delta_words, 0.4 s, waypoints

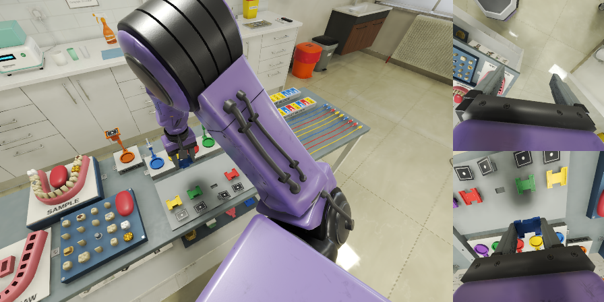R -147 517 414, -1 100 1, -86 0 -50, 48. L -533 307 -235, 0 100 0, -61 0 -80, 94. Base. Head -53 48. Camera 650, 0 75 66, 100 0 0

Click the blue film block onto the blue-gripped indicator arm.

R left 94 up 53 away 28 tipaway 0 close 13 L away 1 B500500501
